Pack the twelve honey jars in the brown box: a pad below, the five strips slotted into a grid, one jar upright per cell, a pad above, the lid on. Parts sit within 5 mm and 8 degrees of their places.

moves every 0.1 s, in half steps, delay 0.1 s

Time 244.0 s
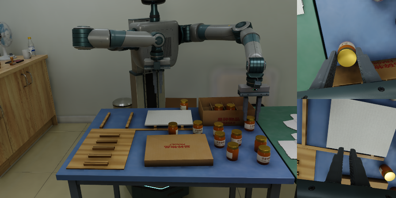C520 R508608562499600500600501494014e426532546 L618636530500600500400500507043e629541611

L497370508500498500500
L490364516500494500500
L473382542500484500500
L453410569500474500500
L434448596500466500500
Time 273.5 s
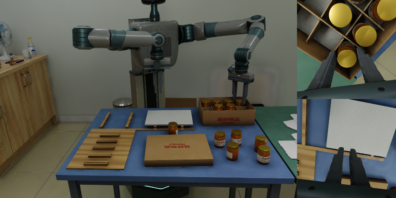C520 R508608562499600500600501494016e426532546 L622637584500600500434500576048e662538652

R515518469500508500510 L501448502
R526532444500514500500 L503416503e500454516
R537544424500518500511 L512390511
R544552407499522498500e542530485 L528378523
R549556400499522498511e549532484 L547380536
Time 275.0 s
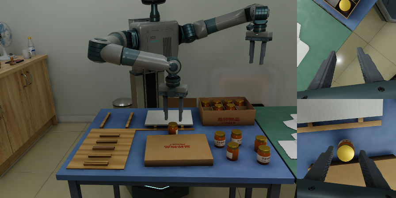C520 R525633530499600500595501468058e443546540 L651584606500600499434500576048e669521690

L516476515
hold
hold
hold
hold
hold
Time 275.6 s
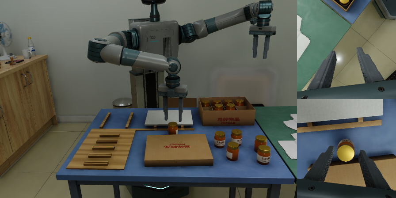C520 R525633529499600500595501468058e443546540 L654580608500600500434500575048e669520692

hold
R496498501
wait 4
R498510501
R497522500
R497534500
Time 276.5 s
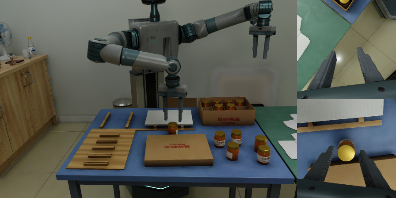C520 R524634529499600500595501468058e442547540 L654580608500600500434500576048e669520692

R497534500
R497524500
hold
hold
R498500501499500498472
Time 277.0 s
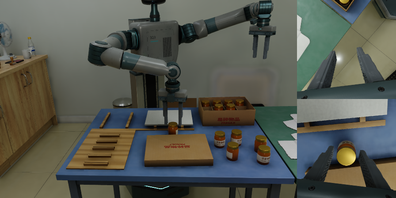C520 R524639529499600500595501468058e443550540 L654580608500600500434500576048e669520692

hold
hold
R497500503500500500500
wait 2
R498484501
R498466501
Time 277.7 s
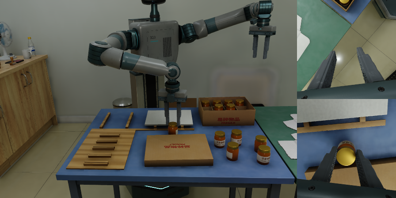C520 R524639529499600500595501468042e442550540 L654580608500600500434500575048e669520692

R498430501
R498400501
R501376504500502500500
R509368511500504500500e507430505
R532382528500514500500e527430504
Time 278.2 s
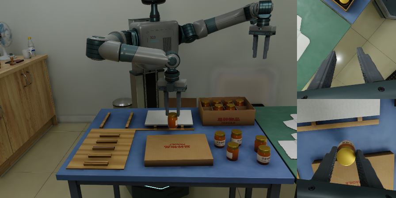C520 R524621530500600500594500467042e441541541 L654580608500600500434500576048e669520692

R556406550500524500500
R579444572500534500500
R594474583500542500500
R601498590500544500500
R605506592500546500500
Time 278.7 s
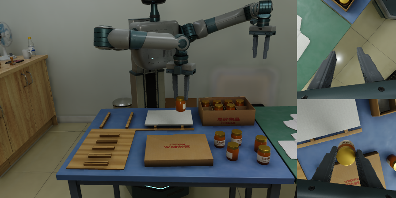C520 R539610542499600500585501447042e455532541 L655580608500600500434500575048e669520692

R603510593500546500500
R603510593502546499500e621494512
R603512593500546497500e616496516
R603510593500546497500
R601510590499546498500
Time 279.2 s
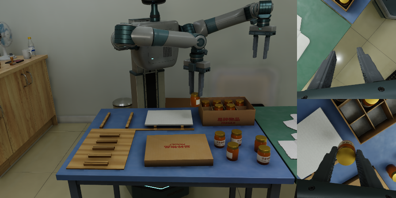C520 R560613560499600500564501423042e478531543 L655580608500600500434500576048e669520692

R594508585500542500500
R577508569500534500500
R555504553502526499500
R532502531
hold
